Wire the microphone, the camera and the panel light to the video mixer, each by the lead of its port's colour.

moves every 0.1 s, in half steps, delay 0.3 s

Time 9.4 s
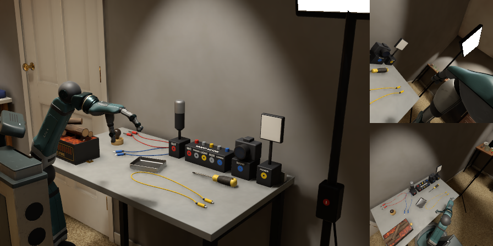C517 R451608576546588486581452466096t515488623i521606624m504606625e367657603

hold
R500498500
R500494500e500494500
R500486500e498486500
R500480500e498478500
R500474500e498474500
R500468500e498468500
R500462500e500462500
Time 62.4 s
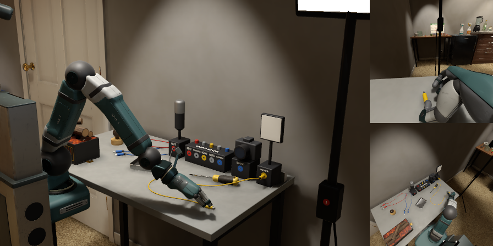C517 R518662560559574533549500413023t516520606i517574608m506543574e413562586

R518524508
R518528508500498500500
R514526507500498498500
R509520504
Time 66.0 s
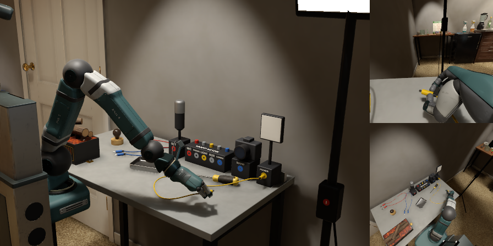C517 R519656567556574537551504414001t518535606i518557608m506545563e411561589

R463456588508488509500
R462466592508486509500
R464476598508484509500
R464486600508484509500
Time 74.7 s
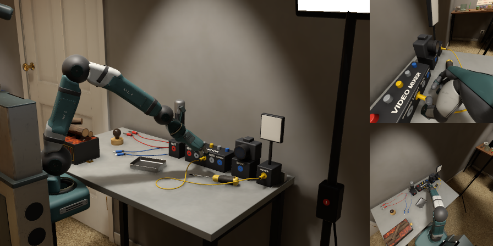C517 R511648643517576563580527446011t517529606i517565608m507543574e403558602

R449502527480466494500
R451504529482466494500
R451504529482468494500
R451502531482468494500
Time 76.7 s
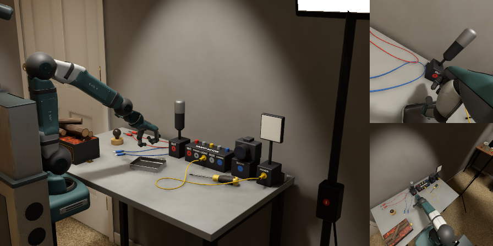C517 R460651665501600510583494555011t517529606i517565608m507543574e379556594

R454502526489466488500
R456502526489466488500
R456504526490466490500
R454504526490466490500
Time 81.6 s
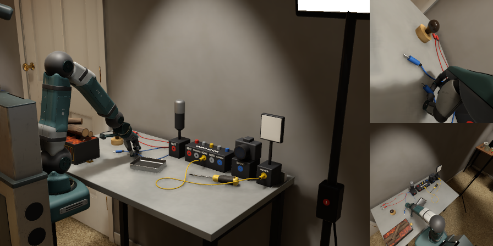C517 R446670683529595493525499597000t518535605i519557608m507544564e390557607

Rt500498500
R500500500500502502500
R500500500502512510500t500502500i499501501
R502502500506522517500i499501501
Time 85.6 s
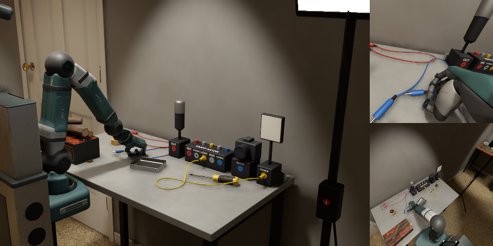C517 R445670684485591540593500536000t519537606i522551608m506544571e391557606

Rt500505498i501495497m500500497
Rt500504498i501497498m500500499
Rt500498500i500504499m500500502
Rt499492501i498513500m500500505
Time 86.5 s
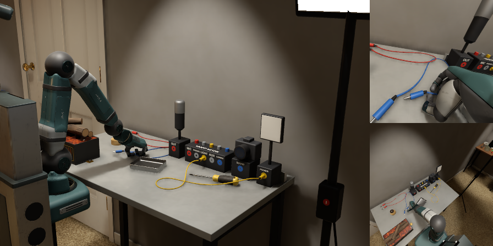C517 R445670684485591540593500536006t518532606i518562608m506544570e391556606

R500494500498498500500t499501499i500497499
R500480498493494497500t500506498i501494498m500500497
R496472501491488496500t501510497i502492497
R487472507491484496500t501508498m500500497
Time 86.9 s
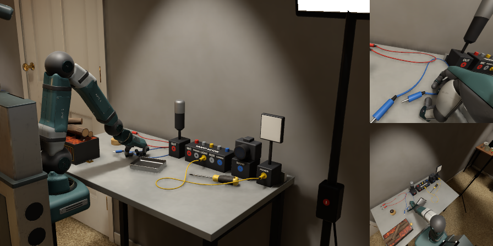C517 R445670684485591540593500536016t518525606i517568608m506544574e391556606

R482478510493486497500t500497502i499504502m500500502
R484488510496490499500
R489494506m500500503
R495498505500498500500
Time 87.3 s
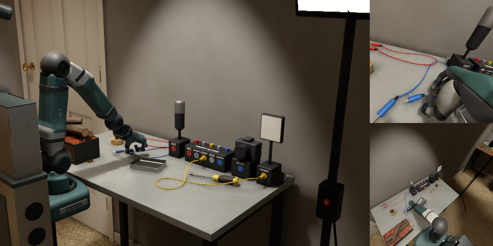C517 R444665684485593533590500543004t518533604i519561605m506544571e388556602

hold
hold
hold
hold
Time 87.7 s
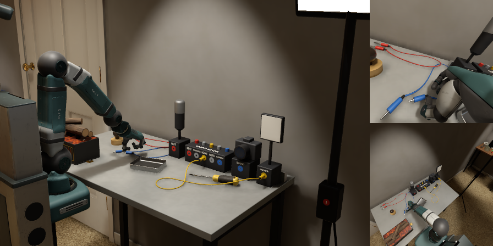C517 R441664685484594531588500547012t517527606i517567608m506543574e386556601

R487510507496492499500t500497500i500502500
R478520513493484497500
R483526514495486497500i500502500
R491524508497492497500
R497520503498496498500
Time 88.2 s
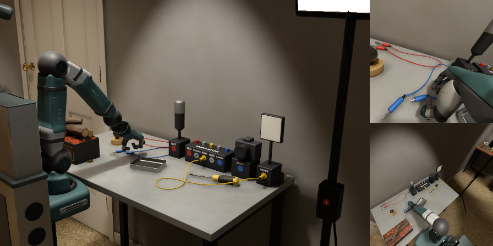C517 R440664686484594529587500549014t518527606i517567608m506543574e387556602

R498514502
R498508502
hold
Rt500505500i500495500
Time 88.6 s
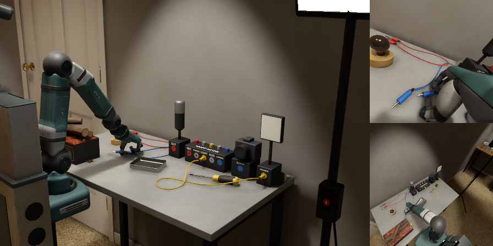C517 R438670687484595525583500555017t518524606i517569608m506543574e389556606

hold
Ri500495500
Ri501495500
Rt500502500i501495500
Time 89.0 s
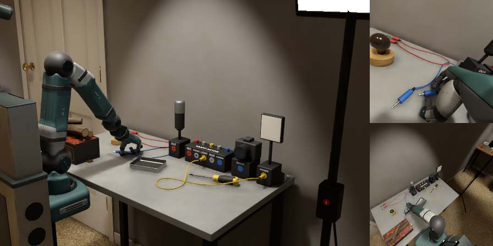C517 R437670688483595525583500555014t518526606i517567608m506543574e390556607

Rt500502500i501495500
Rt500503500i500495500
Rt500504500i500495500
Rt499500500i500499500
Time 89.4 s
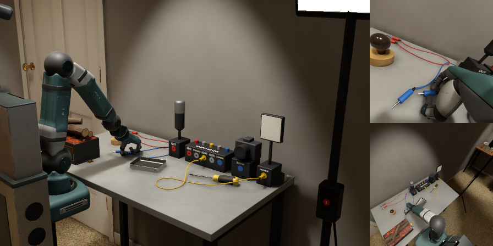C517 R437670688483595525583500555008t518530606i518561608m506543574e390556607

Rt500502499i501498498m500500499
Rt500505497i501495496m500500497
Rt500507497i501493496
Ri501495497m500500497
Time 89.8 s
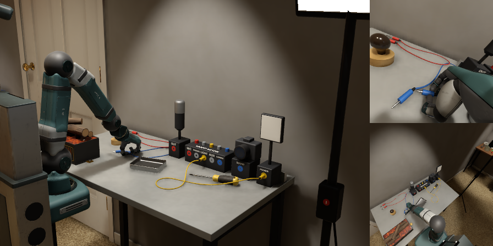C517 R438670688484595525583500555004t518531606i518558608m506543574e390556607

Rt500504498i500496499m500500497
Rt500502499i500498500m500500497
Rm500500497
Rm500500497
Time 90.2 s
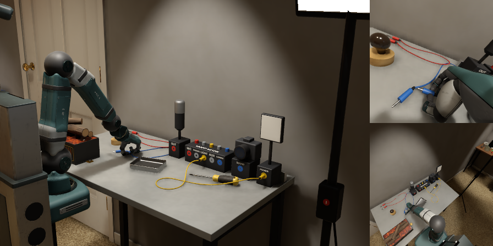C517 R437670688483595525583500555001t518534605i519556606m506544571e390557607

Rm500500497
R500496500
R500480500t500502499i501496499m500501497
R502458498498504502500
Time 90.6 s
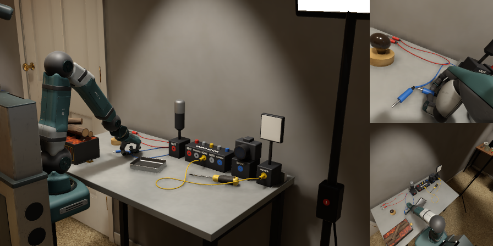C517 R437670688483595525583500555001t518534606i519557607m506544567e390556607

R502432489498508509500t500503498i501495498
R504414481495514513500
R510404471493518514500
R519408463493520514500t500505498i501494498
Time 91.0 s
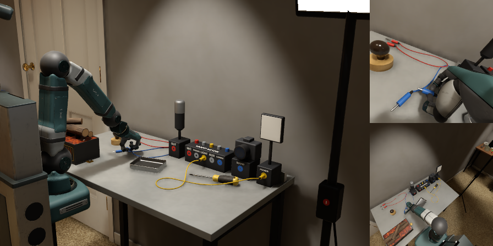C517 R438662687482595525585503553001t518534606i519557608m506545563e386556600

R532422450493526516500t500506497i501493497
R547440441493532516500t500507496
R558458438495534513500t500508496i501492496
R565474439495536513500t501509495i502491495
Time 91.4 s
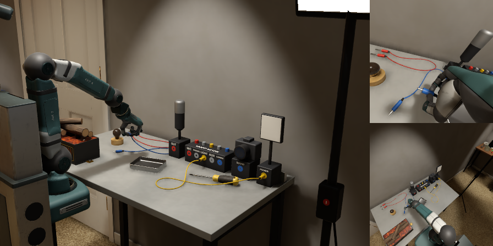C517 R440645681476594524590513541001t518534606i519556608m506545563e379556591

R570486436495536513500t501510495
R572494436496536511500
R572498436496536511500
R572498436497536513500
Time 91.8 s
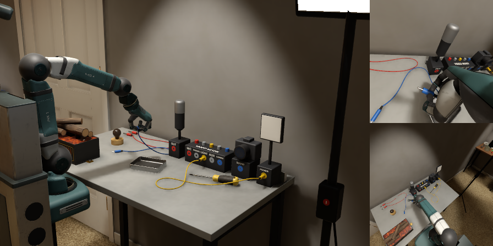C517 R452636668472592527596524516001t518534606i519556608m506545563e375556589

R576500433497536513500
R578502432497536513500
R582506433497534513500
R586512435499534513500
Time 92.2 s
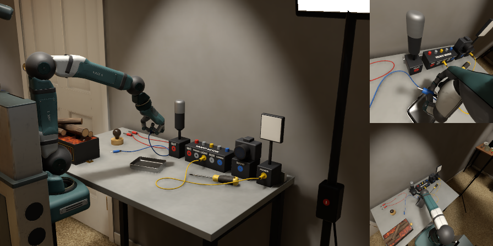C517 R466635656472590533594533490001t518534606i520555608m506545563e379556594

R591518436499534513500
R593526439499534515500
R597534445499532515500
R598540450499530515500
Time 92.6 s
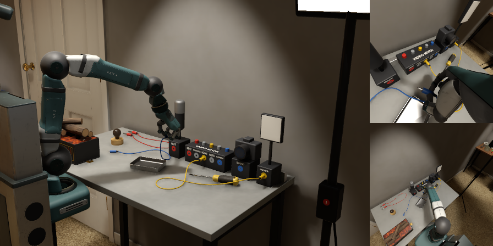C517 R483636644472588538584542466001t518534606i520555608m506545563e389556599

R595544457499528515500
R594550463499526515500
R592554470499522513500
R583554478500520510500
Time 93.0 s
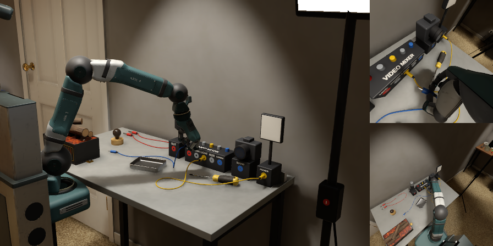C517 R503643634471585544569550448001t518534606i520555608m506545563e409560603

R564548492500514508500
R539538502
R520526508
R510516508t501508495i500493496
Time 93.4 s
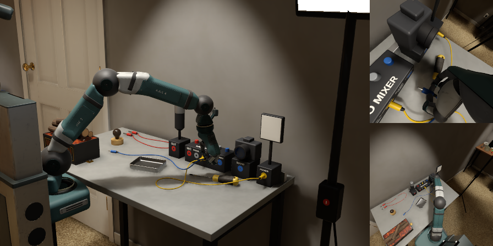C517 R523655628470582549554557437001t518534606i520555608m506545563e435574605

Rt501505497i500496498m500501499
Rt501504498i500497499
hold
Rt500504498i500496498
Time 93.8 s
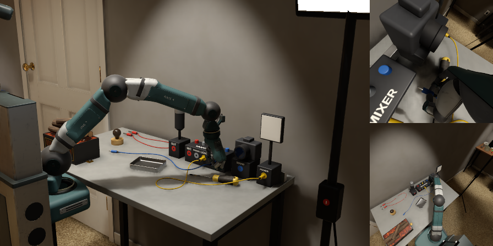C517 R526659630470582549553557437001t519534606i519556608m506545563e438577606

hold
hold
hold
R505506505501496496500
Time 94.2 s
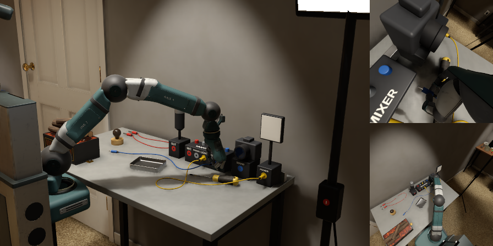C517 R526659630470582549553557437001t519534606i518556608m506546562e438577606

R510512510500496492500
R509512512501496494500
R506508509
R506504507
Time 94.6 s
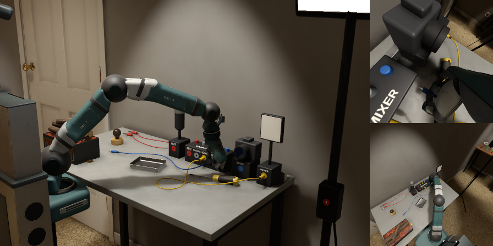C517 R527659631471582549556556438001t519534606i518556608m506546562e438577606

R506502507
R505500505
R505498505
hold
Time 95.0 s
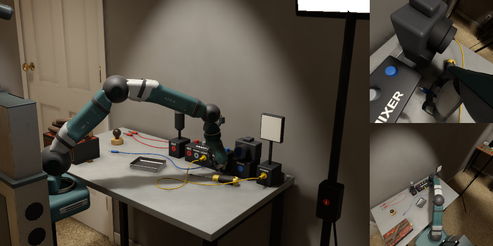C517 R528661632472583549557555439001t519534606i518556608m506546562e439577607

hold
hold
R500500502t500507497i502492496m500499501
R503502503t500511494i503488492
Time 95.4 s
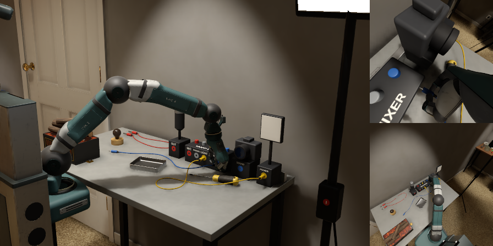C517 R529661633472583549557555439001t519534606i518556608m506546562e440578607

R506502507t500512494
R506502507t501515492i503486491
R506502507t502517490i504483489
R506502509500498500500t503520488i505481487
R508502510t503522486i505479484
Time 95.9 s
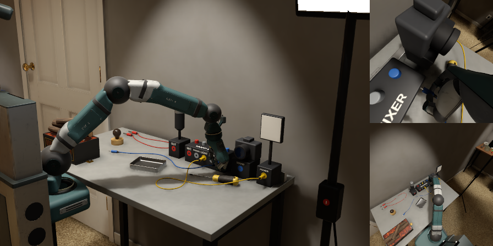C517 R529661634472583549557555439000t518535606i519556608m506545563e440579608

R508500509t504524483i506478481
R508500509t504525482i506477480
R510500510
R510500510500498500500
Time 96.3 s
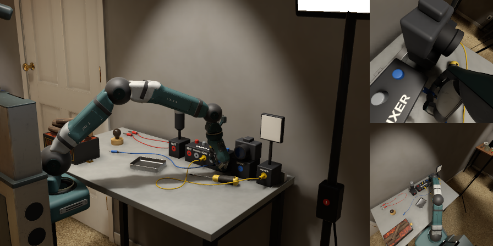C517 R530661635472583548558555440000t517535606i519555608m506545563e441579608

R511502512
R511502512
R508502509
hold
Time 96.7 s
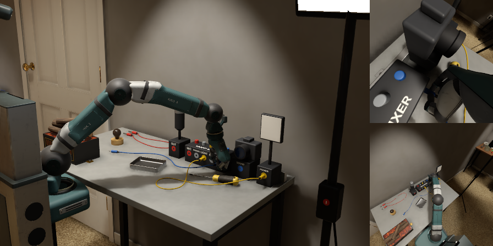C517 R531661636472583548558555440000t516536605i519555608m506545563e442580609

R508502509
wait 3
R508502509500498500500
R510502510
R511502512
hold
hold
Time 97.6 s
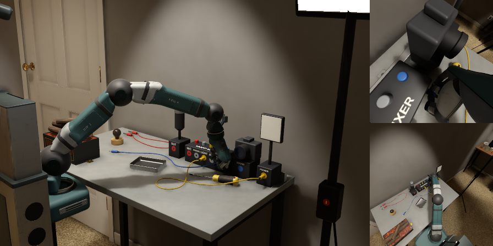C517 R531661636471583548558555440000t515536605i519556608m506545563e442581609

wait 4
R505500505
R500500500t505519489i504481486
R500500500t502507497i502492496
R500500500t500499500i500501500
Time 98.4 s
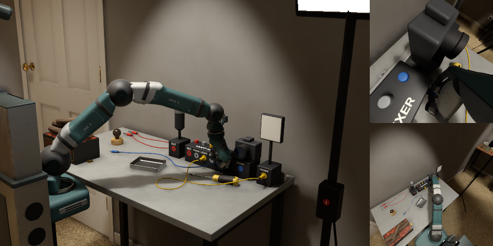C517 R531661637471583548558555440000t514537605i519556608m506545563e443581609

R500502502t499497500i499503500
Rt499495500i499504499
R500502502500500500500t501491501i499509499m500499505
Rt503493501i499508499m500500506
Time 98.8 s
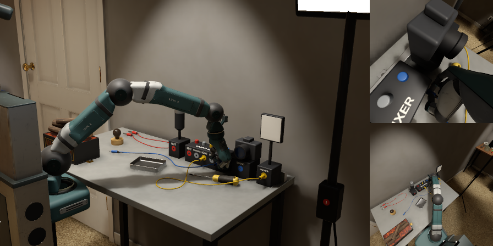C517 R531661636471583548558555440000t515536605i519557609m506545563e442580609

Rt503498501i499504500m500500506
R500498498m500500506
R502488491500502500500m500499505
R504474481t500496500i500504500
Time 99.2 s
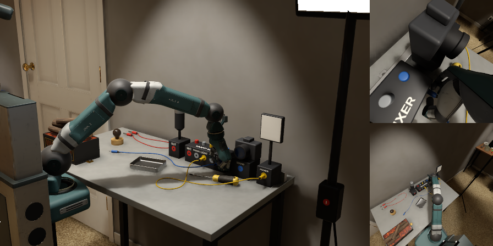C517 R531661637471583548558555440012t515528606i518565607m506544567e442581609

R497456466500504498500
R481444459501504496500
R450448476500496492500
R422464500500488490500
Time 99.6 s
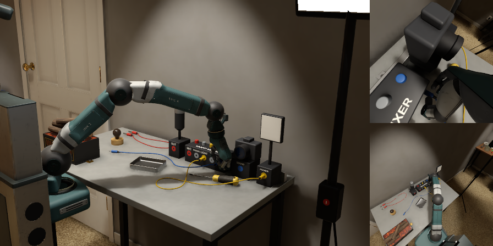C517 R532657634472583548558555440014t517526607i517568608m506543574e441579607

R408482528499480488500
R407496544499476488500
R409504552499472488500
R410506556499472488500
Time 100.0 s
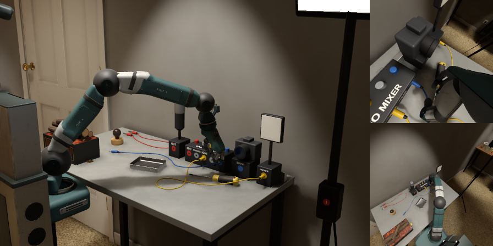C517 R522649630475584548562552441017t517524607i517570608m506543574e429569605

R408506557499472488500
R408506558501470487500
R408506558501470487500
R410506558502470489500
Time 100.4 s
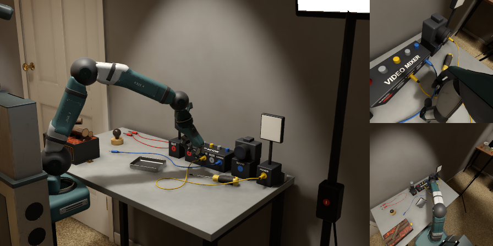C517 R502649640475587543577545455017t517524607i517570608m506543574e411561605

R409506560502468489500
R409506560501466487500
R409506560501464487500
R411506560504464489500
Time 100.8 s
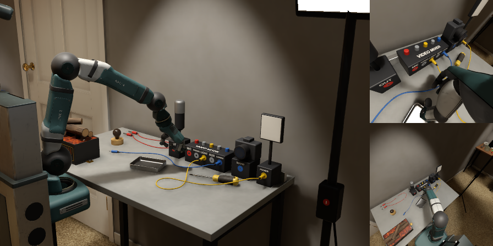C517 R483650651475589538589537474017t517524607i517570608m506543574e396557602

R413506560504466489500
R413504560504466489500
R414504559504464489500
R416504557504464489500
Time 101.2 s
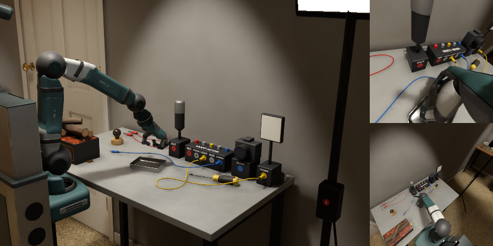C517 R464652662474591533596528499017t517524607i517570608m506543574e385556598

R416504557506466491500
R416504557506466491500
R416508557506464491500
R418512554506466491500
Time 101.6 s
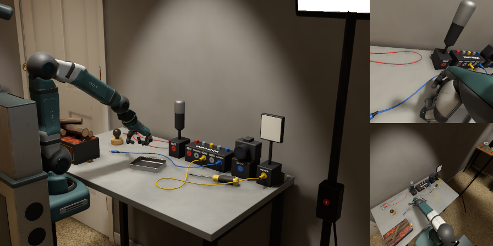C517 R446653673474593528595519525017t517524607i517570608m506543574e380556593

R430524548507472492500
R445532538505478495500
R465532526502486498500
R482526512
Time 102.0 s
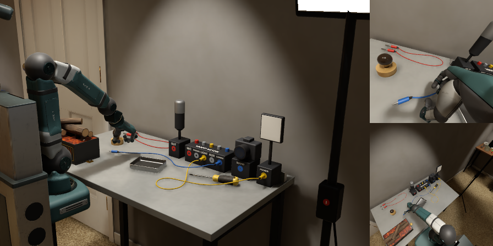C517 R428656685475594525585509552017t517524607i517570608m506543574e380556592

hold
R498504502
hold
hold
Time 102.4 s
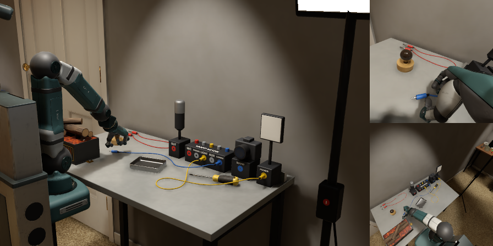C517 R422662688474594524581507559017t517524607i517570608m506543574e382556596

hold
R496514509500498500500
R495528515
R495534513500498500500
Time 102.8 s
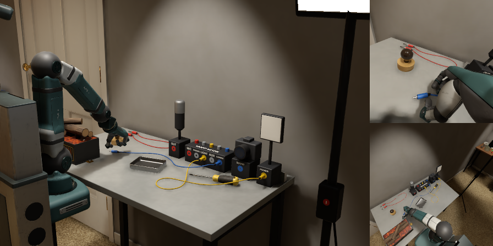C517 R422662689474594524581507559017t517524607i517570608m506543574e383556596

R496530509502498500500
R497522505
R498514502
R498506500
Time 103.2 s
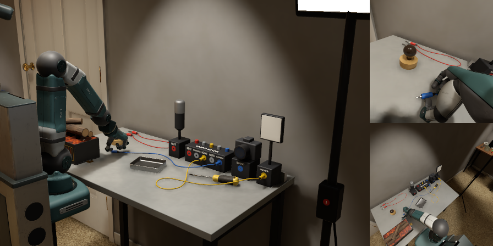C517 R420668691474593524580507560017t517524607i517570608m506543574e385556601

hold
Rt501505500i500496501
hold
Ri500495501
Ri500495500
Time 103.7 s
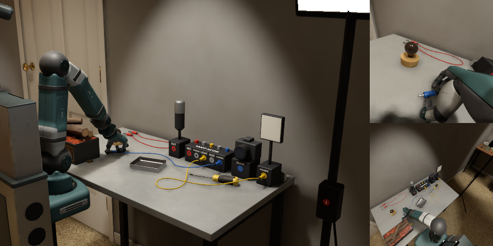C517 R420670692474593524580507560017t517524607i517570607m506543574e387556604

Rt500501500i501495500
Rt500502500i501495500
Rt500503500i501495500
Rt500503500i500495500
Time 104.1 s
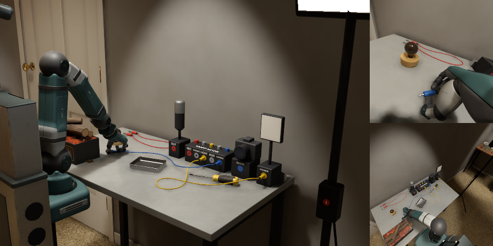C517 R420670692474593525580506560010t518529607i518565608m506543574e387556604

Rt500503499i500495500
Ri499500500
Ri500498499
Rt501504497i501496497m500500497
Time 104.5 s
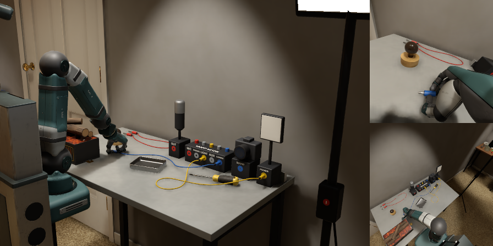C517 R420670692474593524579507560004t518532607i518558608m506543574e387556605

Rt501507496i502493496
Rt500505497i501495497m500500497
R500500500t499503499i500496499m500500497
Rt499502500i500497500m500500497
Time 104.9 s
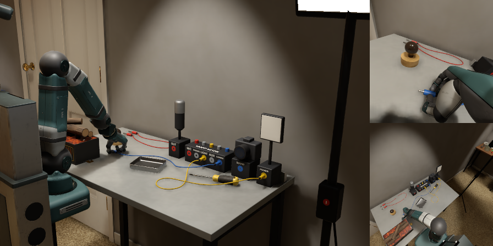C517 R420670692474593524579507560002t518533606i519557607m507543573e387556605

Rm500500497
Rm500500497
R500492500t500504498i501495498m500500497
R502476500498500500500t500507496i501493496
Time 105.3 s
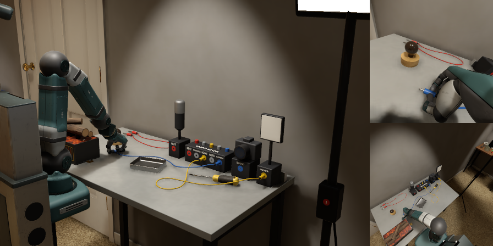C517 R420670692474593524579507560001t518534606i519556607m507543569e387556605

R509454494497504503500m500501498
R521434481495510505500t500508496i501491496m500501498
R536422470493516506500
R549420461493522508500t501509496i502491495m500501499
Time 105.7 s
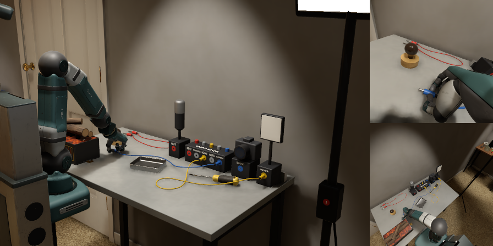C517 R420668692474593524579507560000t518534606i519556608m507543565e386556603

R558424455491524508500t501511495i502489494m500501499
R563426450491526508500t501513493i503488492
R566432445491528508500t501515492i502486491
R569440438493530508500t502517490i502485489
